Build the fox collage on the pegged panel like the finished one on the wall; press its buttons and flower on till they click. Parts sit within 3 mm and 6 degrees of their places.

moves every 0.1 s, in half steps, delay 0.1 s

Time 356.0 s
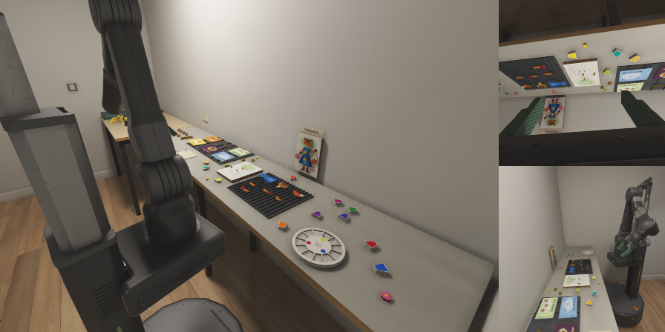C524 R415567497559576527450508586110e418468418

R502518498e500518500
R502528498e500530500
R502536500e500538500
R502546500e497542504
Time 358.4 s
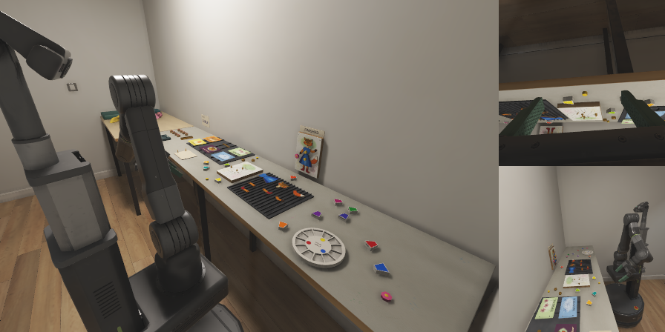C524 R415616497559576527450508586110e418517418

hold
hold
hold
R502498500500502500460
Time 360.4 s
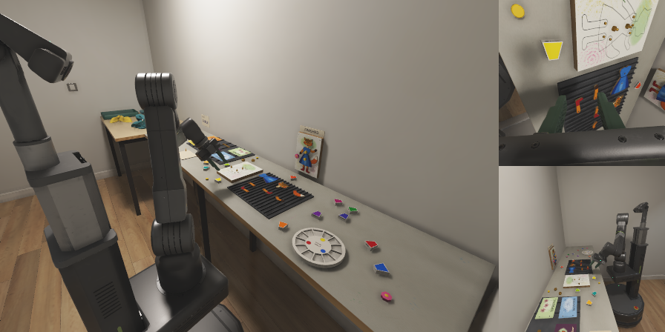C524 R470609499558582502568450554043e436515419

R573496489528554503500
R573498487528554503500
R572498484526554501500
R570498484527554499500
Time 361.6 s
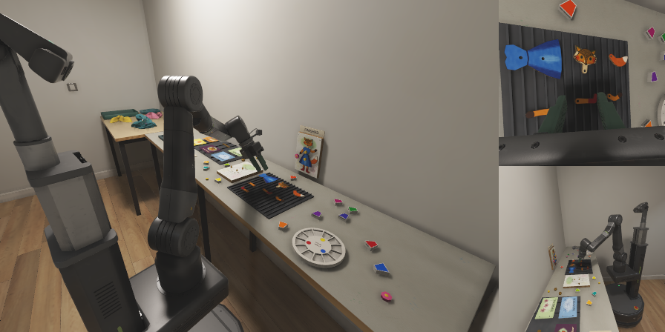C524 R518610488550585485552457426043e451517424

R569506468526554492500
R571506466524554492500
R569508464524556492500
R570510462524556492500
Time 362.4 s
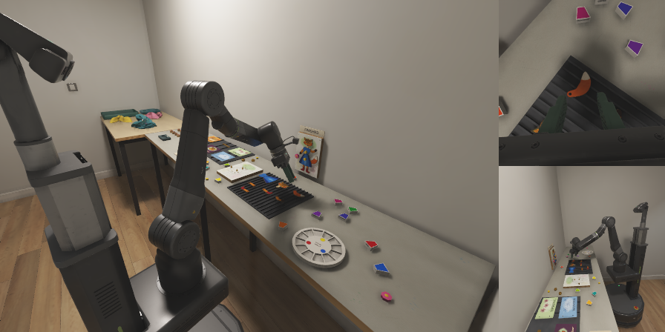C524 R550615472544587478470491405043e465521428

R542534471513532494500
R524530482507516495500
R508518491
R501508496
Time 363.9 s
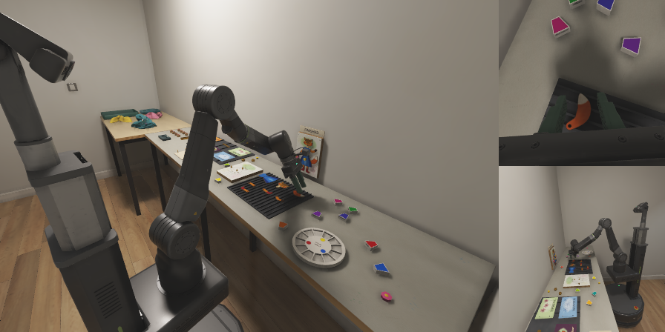C524 R558623466542587476450500413043e473524430

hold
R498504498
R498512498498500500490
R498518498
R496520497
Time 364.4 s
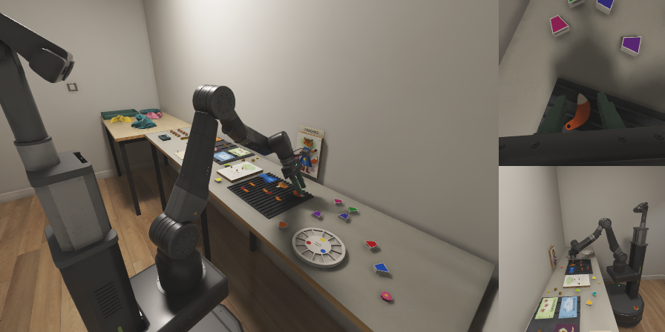C524 R558624466542587475450500413043e473524431

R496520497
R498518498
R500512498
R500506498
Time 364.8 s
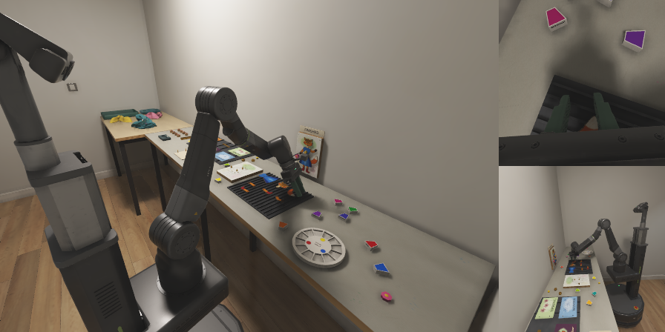C524 R558629465542587475450499413033e475526433

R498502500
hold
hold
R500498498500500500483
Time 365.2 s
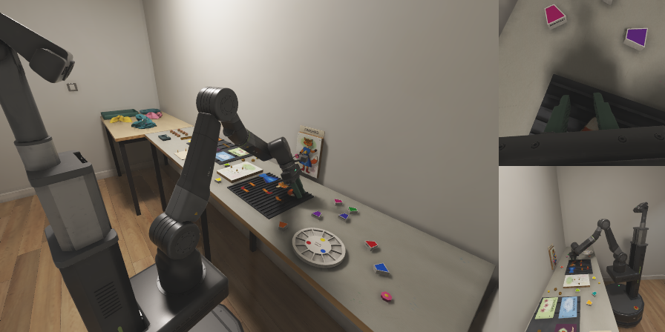C524 R558630465542587475450499413033e475526433

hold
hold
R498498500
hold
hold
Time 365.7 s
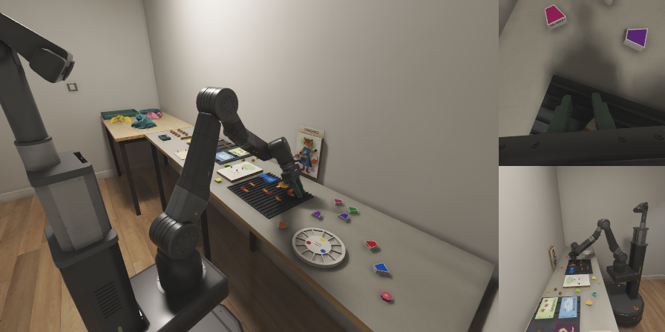C524 R558630465542587475450499413017e475526433

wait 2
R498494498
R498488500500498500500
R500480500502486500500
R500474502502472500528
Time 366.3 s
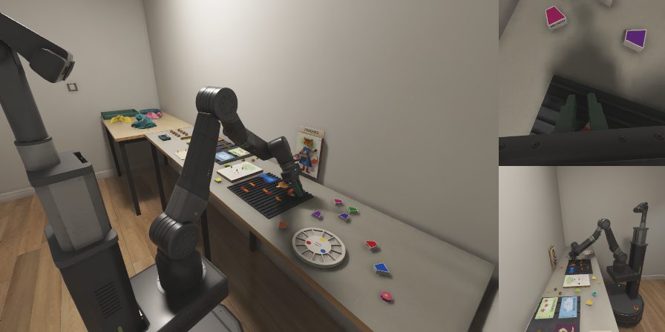C524 R558629465542587475451499413016e475526432

R496474501500456500500
R495478505500442500500
R493480507500438500500
R491482506500438500500
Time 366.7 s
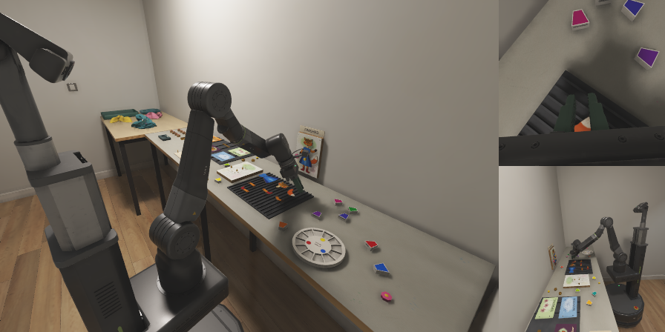C524 R557624466548587491481500402027e470521425

R488486508500438500500
R486488508500438500500
R486488510500436500500
R484490509500436500500
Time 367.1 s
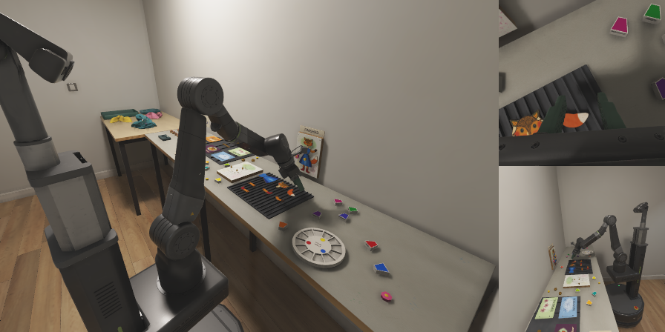C524 R555621468547587513528500404044e465518418

R482494511500438500500
R482498511500438500500
R482500511500436500500
R482502509500436500500
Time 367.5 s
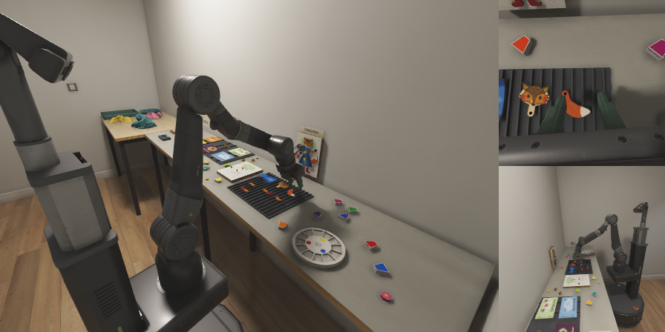C524 R552620471535587534569500428044e464517413

R480508509500436500500
R482512507500436500500
R487514506500438500500
R489514504500444500500
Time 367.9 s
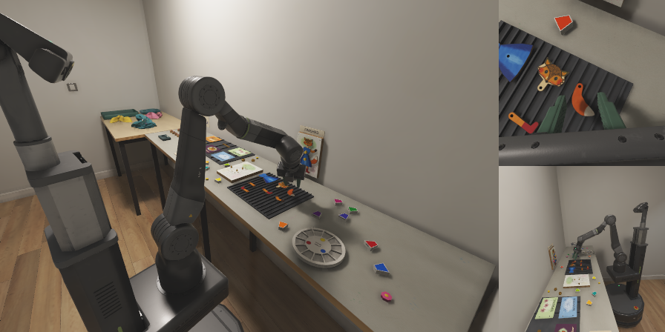C524 R548621473516587546595500468044e469518413

R492514501498456500500
R494510499500470500500
R496506499500484500500
hold
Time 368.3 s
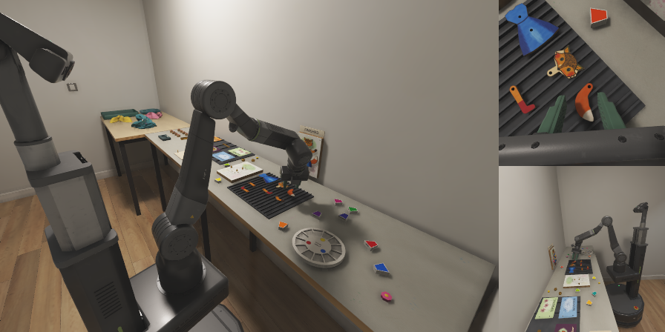C524 R546624474499587549600500502044e475520415

R498500500
R498500500
hold
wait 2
R498508500
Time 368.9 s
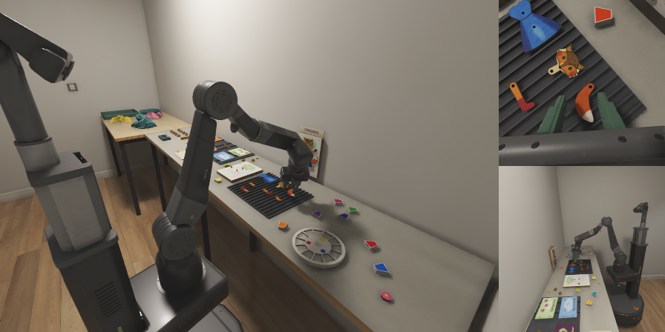C524 R546625474498587548600500504044e476521415

R498516502500500500490
R498520502
R498518500
R498512500
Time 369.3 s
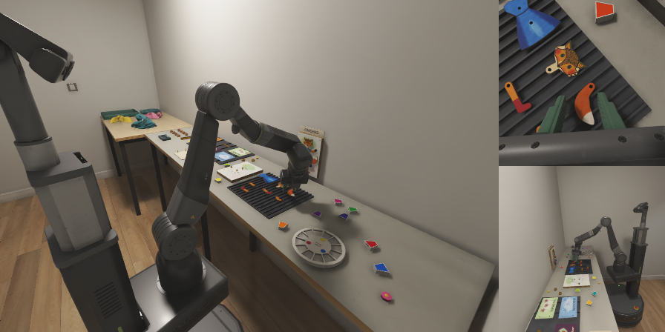C524 R546629474498588548600500504037e477521417

hold
R498500498
R498500498500500500483
hold
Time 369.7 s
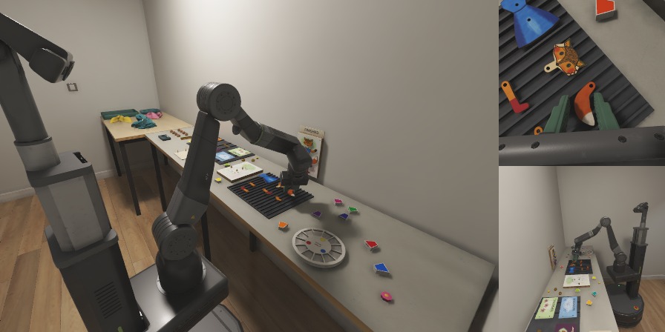C524 R546630474498587548600500504025e478522417

hold
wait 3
R498494500
R496488499
R493472503500498500500
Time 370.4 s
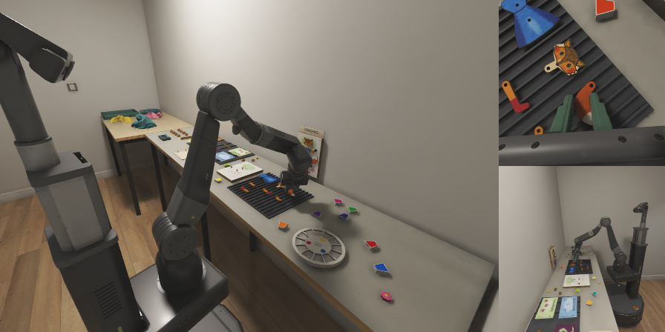C524 R546629474498588548600500504023e478522417

R488456510500492500500
R469448527500478500500
R448448543500464500500
R436458550500458500500
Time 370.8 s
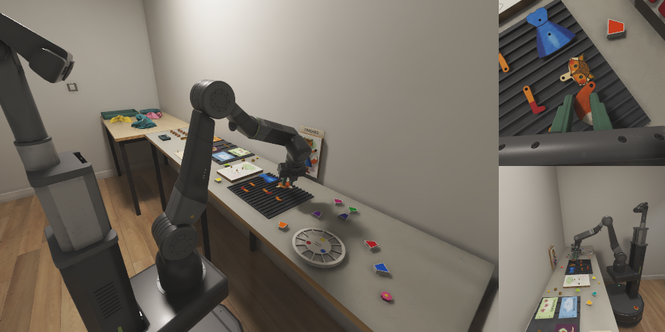C524 R541620478492588548599500516023e474520416

R436470552500456500500
R438480552502456500500
R438486550502456502500
R441488548500456502500
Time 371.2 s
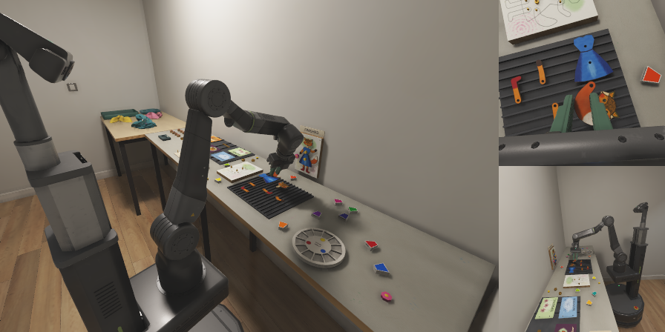C524 R527614490477588543588500548023e471520419

R441490548500456500500
R441494548502456500500
R441498548502458500500
R441500546500458500500
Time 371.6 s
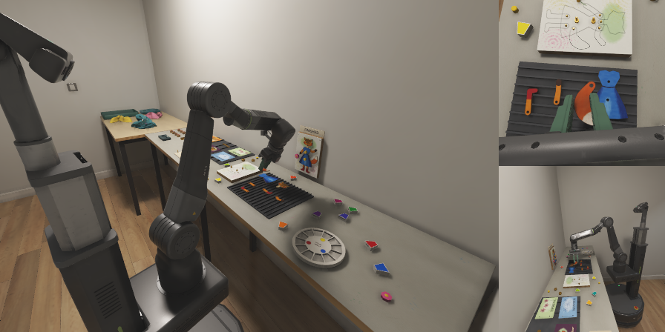C524 R514613501464588532567500574023e470522426

R439502546500456500500
R438506550500456500500
R438514552500458500500
R438522550502460502500
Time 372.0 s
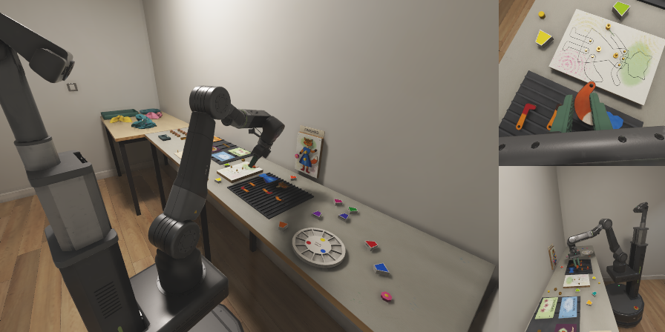C524 R501614512456588518538500592023e469525436

R443528545502464502500
R460532531500474500500
R477530516500484500500
R491518505
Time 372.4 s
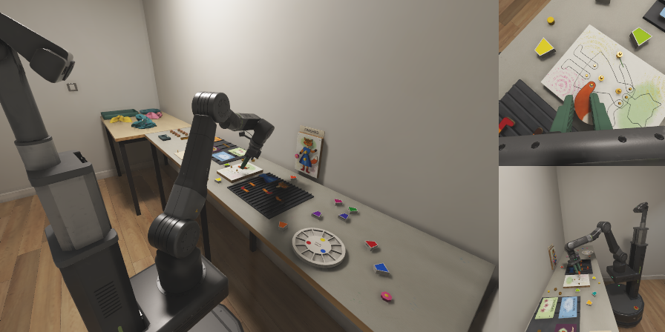C524 R491621521452588507515501599023e468531447

R498506500502498500500
hold
hold
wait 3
R498506500
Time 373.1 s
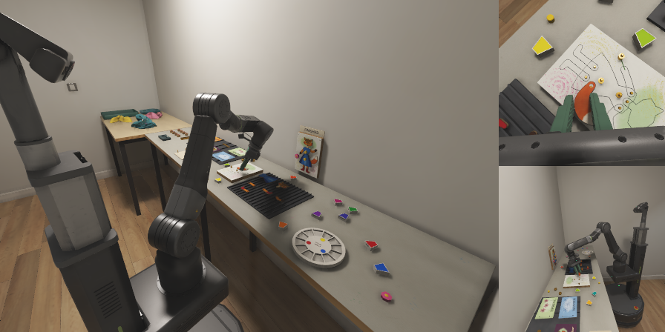C524 R490622521452587507513500599023e468532449

R498514500
R498520500
R500520498
R500514498
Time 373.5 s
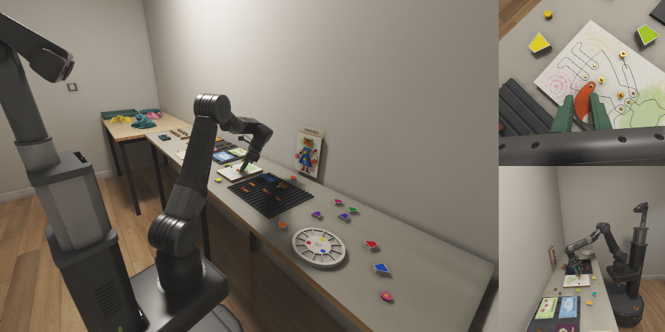C524 R490626522452587507513500599023e469533450

R498508498
R498506498
R500504498
R500502498
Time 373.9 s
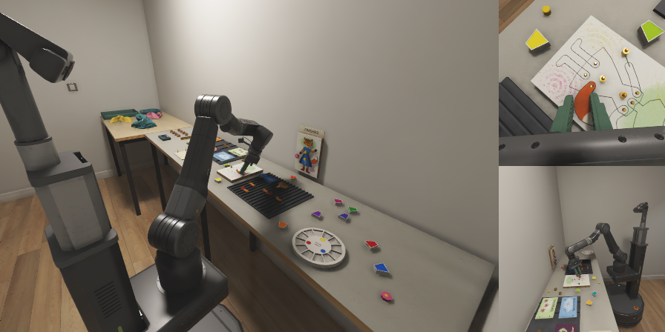C524 R490628521452587507513500599023e469533451

R500502498
hold
hold
hold
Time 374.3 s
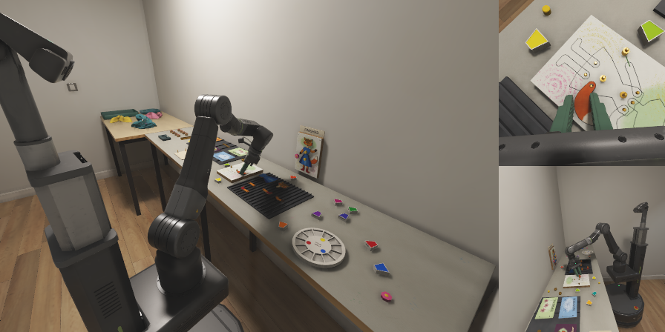C524 R490628521452587507513500599023e469533451

R500496500
R500492500498500498500
R498490498497500495500
R498492498495500493500
R500500498
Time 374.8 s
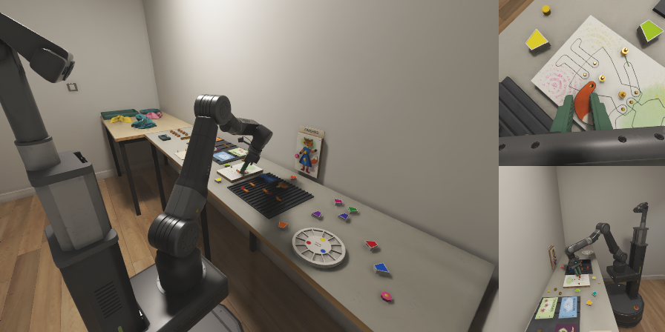C524 R490627522453588505513501599023e469533451

R500504498498500498500
R498506498
R498504498
R500504498
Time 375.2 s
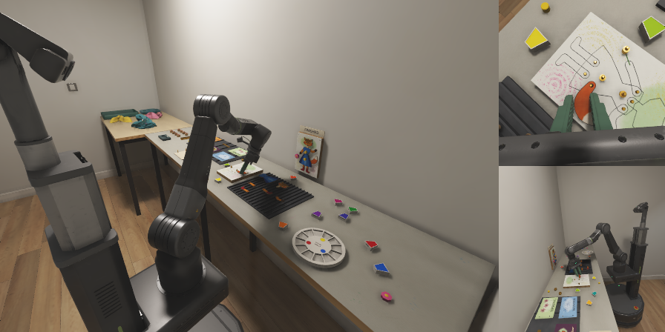C524 R490628522455589504513503599023e468533451

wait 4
R498500498500500500510
R498500498500500500508
hold
hold
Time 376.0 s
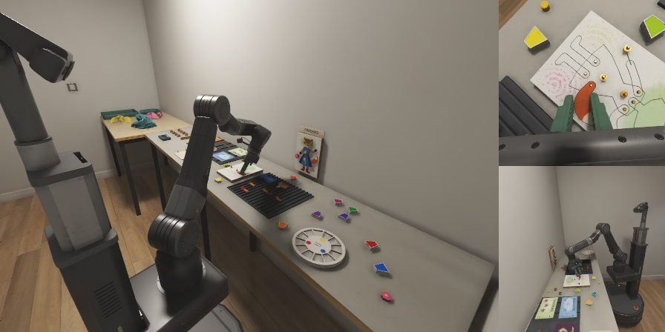C524 R490629522455589504513503599023e468534451

hold
hold
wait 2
R500494500
R500486498
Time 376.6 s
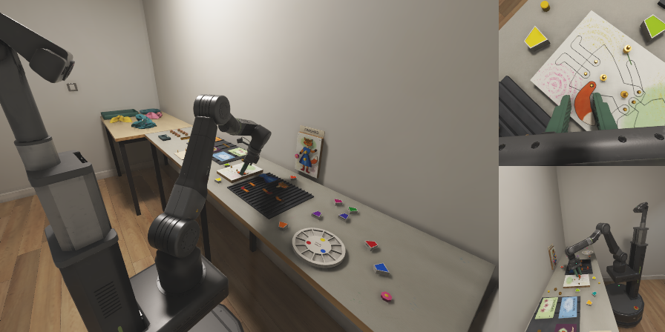C524 R490629521455589504513503599031e468534451

R503470494500504500500
R507456485500510500503
R518450467502520500500
R531452449502530500500
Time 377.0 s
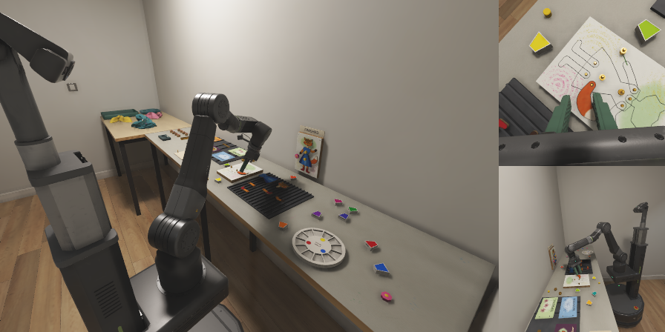C524 R491623520455589505517503599031e467531448

R539462440502536500500
R539476440500536500500
R539486442500536500500
R539492442502536500500
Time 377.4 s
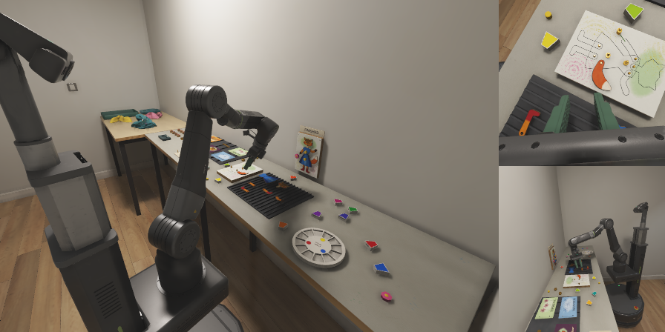C524 R498615508458589517541502591034e467524434

R537496440502536500500
R537500440500536498500
R539508440500536498500
R539514440500536500500
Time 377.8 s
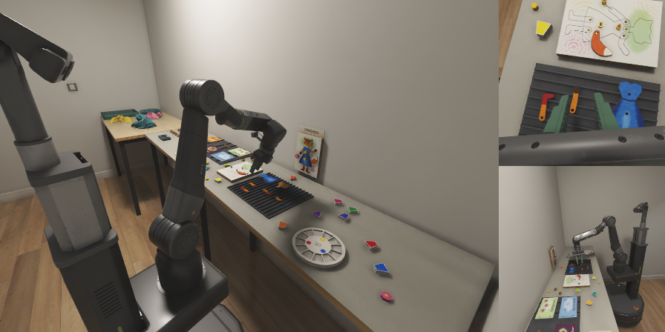C524 R507614496465589530565501576034e465519423

R537524442502534500500
R533532449502530500500
R525536464500522500500
R512534480500514500500
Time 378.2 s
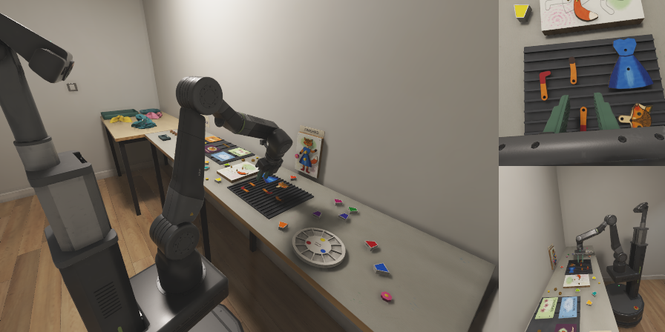C524 R515620483473588539582500557034e465518416

R503522492500508498500
hold
hold
hold
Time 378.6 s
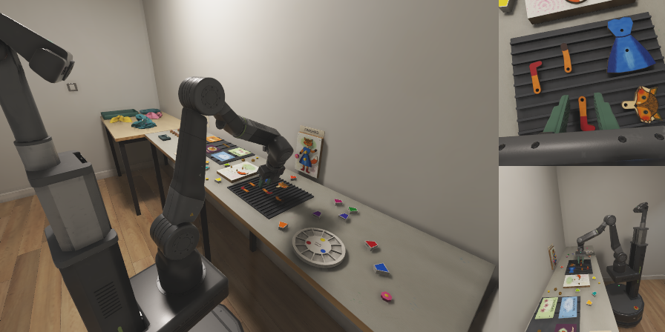C524 R517625481476588541586500550034e467518416

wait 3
R498510500
R498518502500500502489
R498520502
R498518500
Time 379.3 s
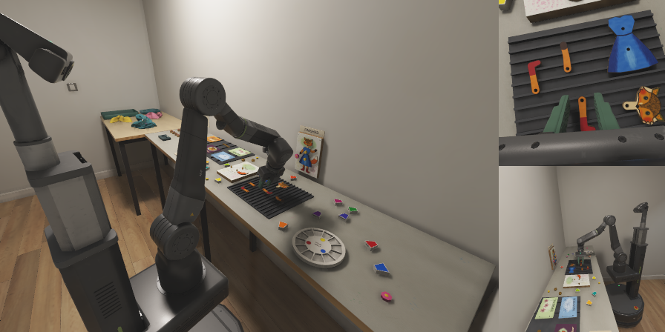C524 R517627481476588541586500551034e468519418

R498512498
R498506498
hold
hold
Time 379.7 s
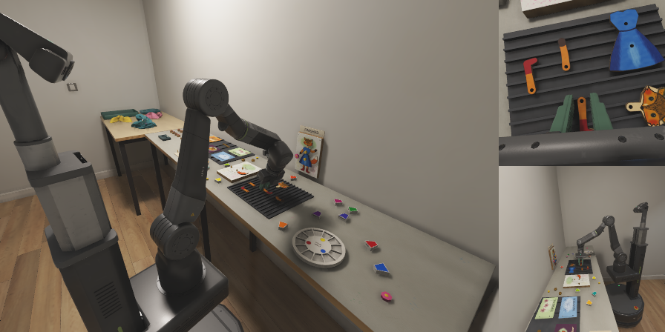C524 R517630481476588541586501551023e469519419

R500500500500500498485
hold
R498500500500500500500
hold
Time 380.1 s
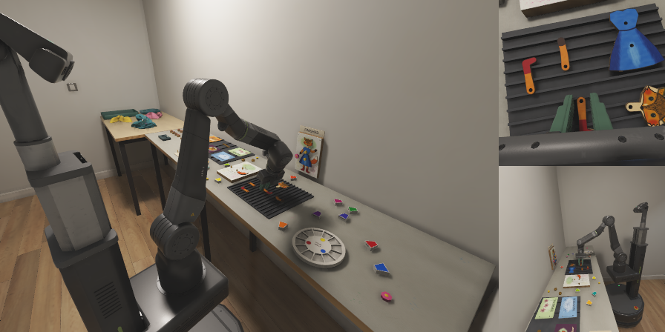C524 R517630481476588541586500551023e469519419

R498498498
hold
hold
hold
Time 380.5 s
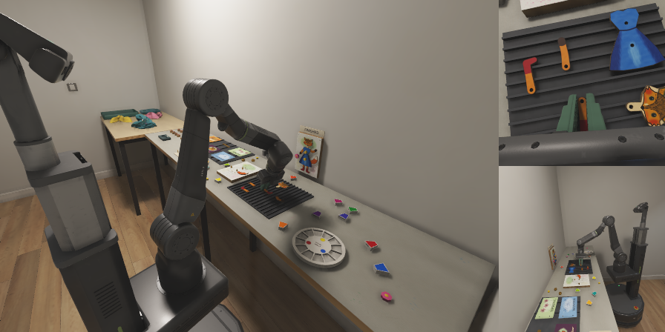C524 R517630481476588541586500551012e469519419

R498494500500500500504
R498488500
R497474504500504500500
R492460509500510500500
R475452528500526500500
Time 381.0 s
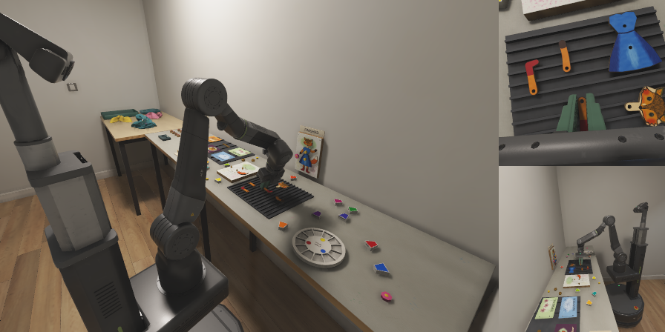C524 R517627481476588541587500549012e468518418

R459454546500542500500
R452464554500548500500
R453474557502550500500
R454484555500552500500
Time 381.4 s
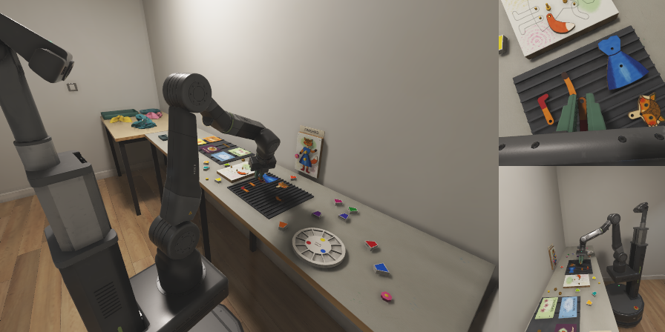C524 R509618490489588545597500524012e457515413

R456490553500552500500
R456494553500552500500
R456498551502552500500
R456500551502552500500
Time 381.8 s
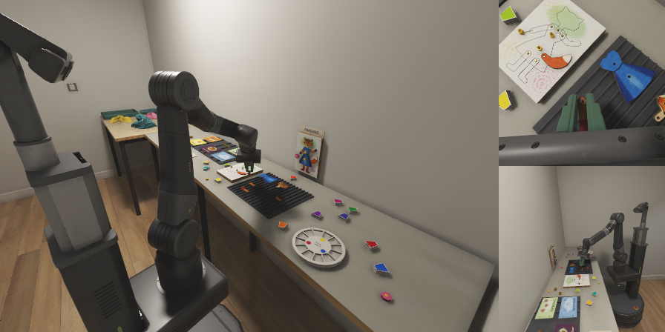C524 R500616502507589546599500485012e449514412

R454504551502552500500
R454510553502552500500
R454516555502552500500
R456524551502548500500
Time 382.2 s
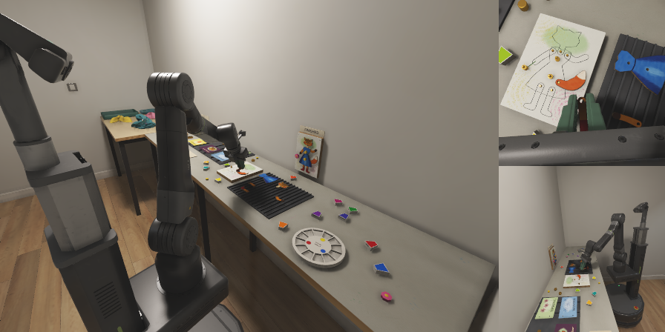C524 R489617514524588540585500448012e446515419

R461532546502544500500
R472536530500534500500
R485532516500522500500
R495520505
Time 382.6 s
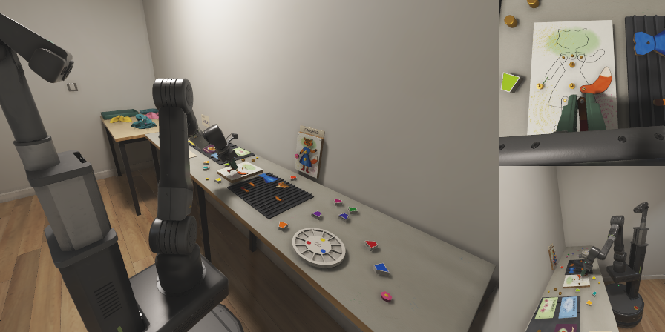C524 R481624524536588530565499424012e442520433

R500508498
R501500496
hold
hold
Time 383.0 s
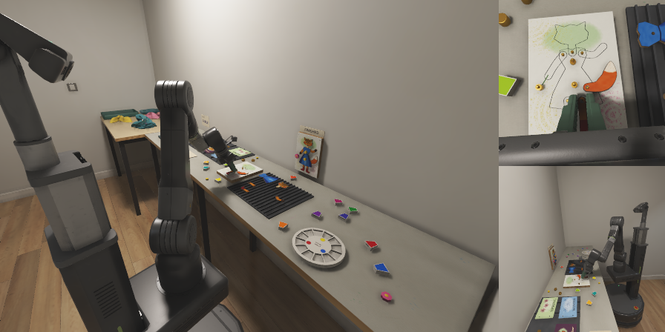C524 R480626525537588529561500421012e442521436

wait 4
R502498498
hold
hold
R501500496
hold
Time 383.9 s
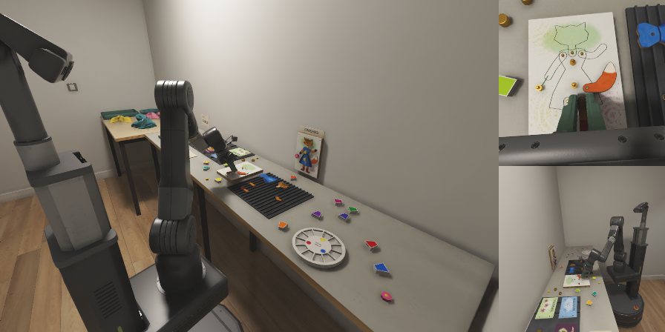C524 R480626525537588529561500421012e442521436

hold
R502502498500502502500
R504506499
R502506498
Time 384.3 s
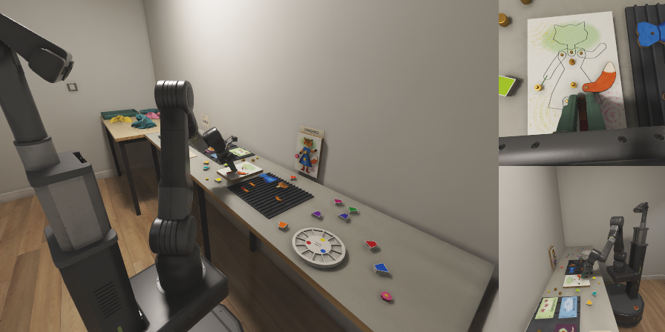C524 R481627525537588529561500421012e442521436

R500506498
R500506498
R500504498
R500502498
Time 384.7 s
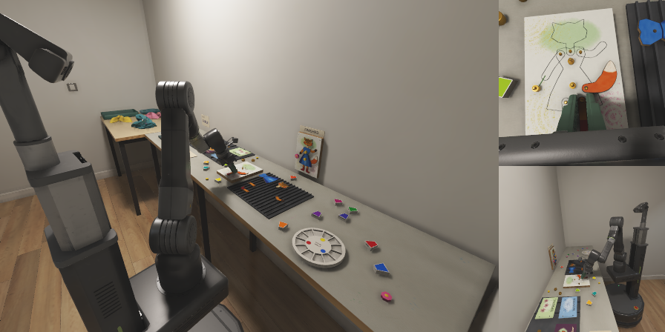C524 R481628525537588528561500421012e443522437

R500502498
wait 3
R500500498500500500510
R500500498500500500505
hold
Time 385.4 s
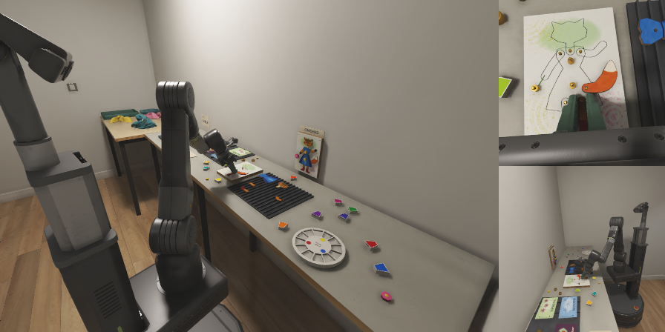C524 R481629525537588528561500421012e443522437

hold
hold
hold
hold
